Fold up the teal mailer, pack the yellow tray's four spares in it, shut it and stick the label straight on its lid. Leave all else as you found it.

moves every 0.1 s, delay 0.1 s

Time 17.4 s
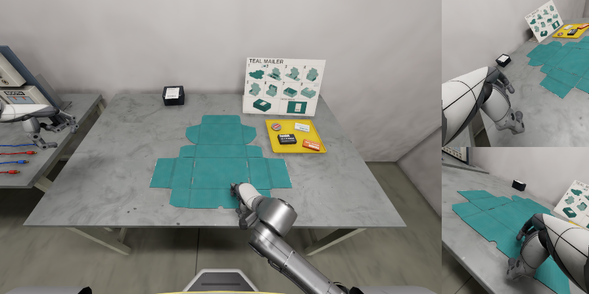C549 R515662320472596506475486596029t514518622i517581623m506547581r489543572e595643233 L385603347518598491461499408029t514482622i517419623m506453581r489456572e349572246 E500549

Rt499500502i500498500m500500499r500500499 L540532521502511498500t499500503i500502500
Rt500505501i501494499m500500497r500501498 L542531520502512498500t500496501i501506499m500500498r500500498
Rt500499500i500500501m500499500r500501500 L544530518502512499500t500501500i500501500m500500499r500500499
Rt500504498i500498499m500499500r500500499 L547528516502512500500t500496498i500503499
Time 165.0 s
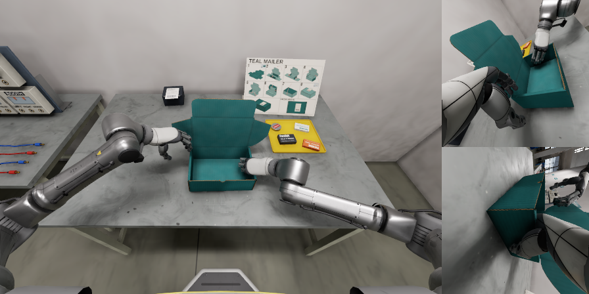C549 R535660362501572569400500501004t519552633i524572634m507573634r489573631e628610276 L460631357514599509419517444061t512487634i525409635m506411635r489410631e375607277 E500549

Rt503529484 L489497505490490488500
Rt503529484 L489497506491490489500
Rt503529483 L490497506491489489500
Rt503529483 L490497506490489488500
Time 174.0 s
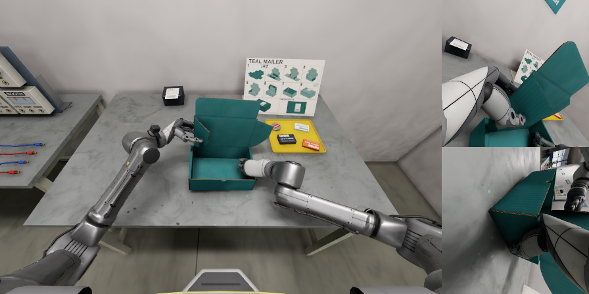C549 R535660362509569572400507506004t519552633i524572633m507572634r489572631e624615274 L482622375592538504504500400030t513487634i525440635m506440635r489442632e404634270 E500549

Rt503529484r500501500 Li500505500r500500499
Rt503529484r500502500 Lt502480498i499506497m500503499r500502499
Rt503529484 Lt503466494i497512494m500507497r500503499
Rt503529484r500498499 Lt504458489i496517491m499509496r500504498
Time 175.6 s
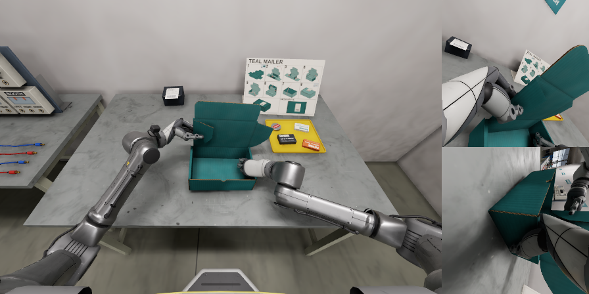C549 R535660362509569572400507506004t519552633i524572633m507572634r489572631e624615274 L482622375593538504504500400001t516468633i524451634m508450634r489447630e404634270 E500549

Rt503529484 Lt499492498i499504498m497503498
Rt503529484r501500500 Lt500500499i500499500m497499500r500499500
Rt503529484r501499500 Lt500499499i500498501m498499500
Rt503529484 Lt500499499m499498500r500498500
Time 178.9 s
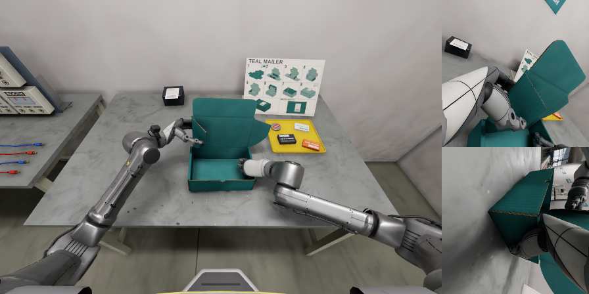C549 R535660362510569572401508507004t519552633i524572633m507572634r489573631e624616275 L482622375593538504504500400065t511493634i525411636m506412635r488411631e404634270 E500549

Rt503529484
Rt503529484
Rt503529484
Rt503529484
Rt503529484
Rt503529484
Rt503529484
Rt503529484
Rt503529484 Lt500500499
Rt503529484
Rt503529484
Rt503529484
Rt503529484 Lt500499501
Rt503529484
Rt503529484
Rt503529484
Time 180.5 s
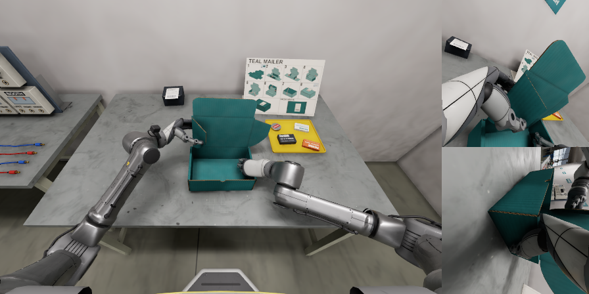C549 R535660362510569572401508507004t519552633i524572633m507572634r489573631e624616275 L482622375593538504504500400066t511494634i525411636m506412635r488411631e404634270 E500549

Rt503529484
Rt503529484
Rt503529484
Rt503529484
Rt503529484 L500500500
Rt503529484 L499499500
Rt503529484 L499499501
Rt503529484 L499499501
Rt503529484 L498499501
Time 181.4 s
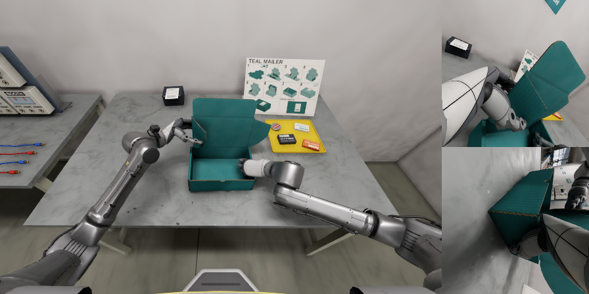C549 R535660362510569572401508507004t519552633i524572633m507572634r489573631e624616275 L482622375593538504504500400066t511494634i525411636m506412635r488411631e404634270 E500549

Rt503529484 L497499499
Rt503529484 L496500497
Rt503529484 L494500495
Rt503529484 L492499494
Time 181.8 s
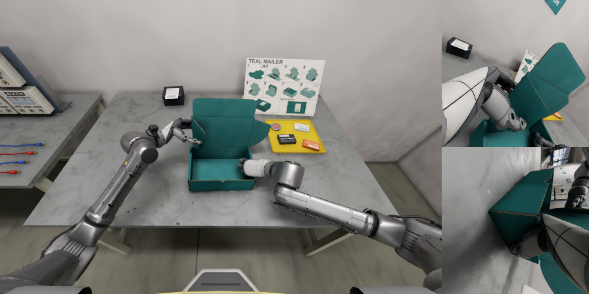C549 R535660362510569572401508507004t519552633i524572633m507572634r489573631e624616275 L480622374593538504504500400066t511494634i525411636m506412635r488411631e402634269 E500549

Rt503529484 L490500494t500498500e495501492
Rt503529484 L487502494
Rt503529484 L483505495t500499500
Rt503529484 L476507496t500501500
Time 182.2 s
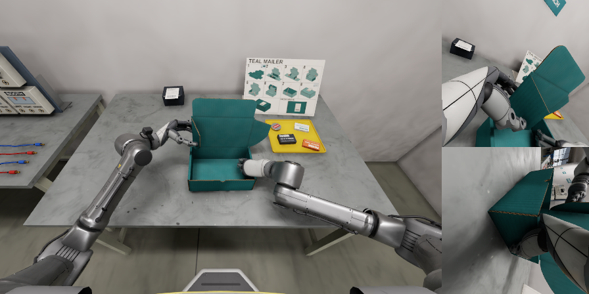C549 R535660362510569572401508507004t519552633i524572633m507572634r489573631e624616275 L475622372592538504504500400065t511493634i525411636m506412635r488411631e399633265 E500549

Rt503529484 L465508495500503503500t500501500
Rt503529484 L457506492500506507500t500499500
Rt503529484 L457506483500506511500
Rt503529484 L463507474500505515500t500497500
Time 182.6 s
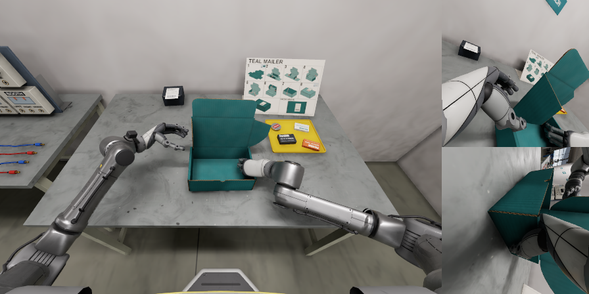C549 R535660362510569572401508507004t519552633i524572633m507572634r489573631e624616274 L460626369590544500499500400065t511493634i525411636m506411635r488411631e384624261 E500549

Rt503529484 L473510471500504517500
Rt503529484 L481513474500503518500t500497500
Rt503529484 L489517479501502518500t500497500
Rt503529484 L495520482501501518500t501497500
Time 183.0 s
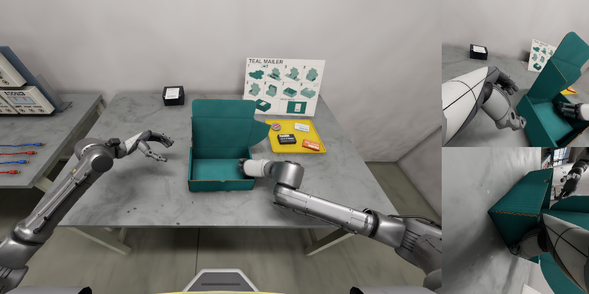C549 R535660362511569572401508507004t519552633i524572633m507572634r489573631e624616275 L448631357576565496495500400062t512490634i525411636m506411635r488411631e375618253 E500549

Rt503529484 L499522485501501518500
Rt503529484 L501521487501501517500
Rt503529484 L501513492500500511500t500499500
Rt503529484
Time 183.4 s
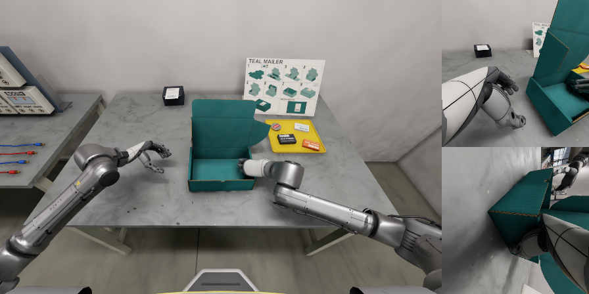C549 R535660362510569572401508507004t519552633i524572633m507572634r489573631e624616275 L447641351558581497494500400060t512488634i525411636m506411635r488411631e375619251 E500549

Rt503529484
Rt503529484
R502508500t502523488i500492498m500496499 L501500500
R502505500t501508497i500497500m500499500
R502501500t500499500i500501500m500501500
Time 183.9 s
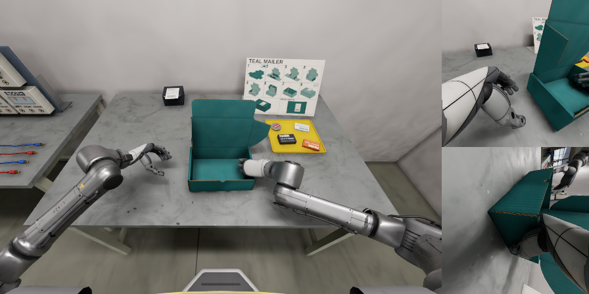C549 R535660362511569572401508507005t519551633i524572633m507573634r489573631e624616275 L447642351557582496494500400060t512487634i525411636m506411635r488411631e375619251 E500549

Rr500501500
R502501500i500501500m500501500r500502500
Rt500500499i500501500m500501500
Rt500498499i500503500m500503500r500504500
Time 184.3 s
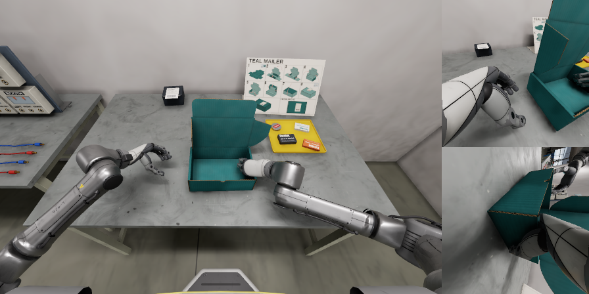C549 R535660362511568572401508507009t518549633i524574634m507574634r489574631e624616274 L447641350557582496494500400060t512487634i525411636m506411635r488411631e375619250 E500549

Rt498490500i500509501m500507501r500507500
Rt497479500i500513501m500511501r500509500
Rt496477501i501512501m500510501r500508500
Rt497483501i501506501r500504500
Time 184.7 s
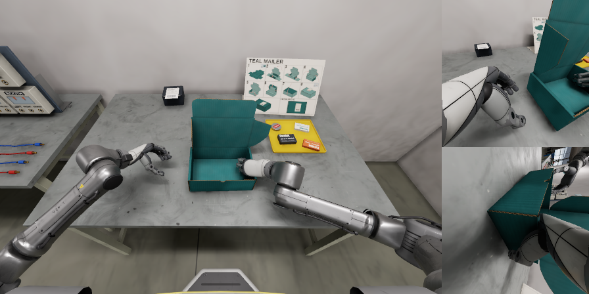C549 R535660362511568572401508507038t515531633i524587635m507584635r489583631e624616274 L447641350557582496494500400060t512487634i525411636m506411635r488411631e375619250 E500549

Rm500501501r499500500
Ri500499500
Ri500498500m500498500r500497500
Ri500497500m500498500r500497500
Rm500497500r500497500
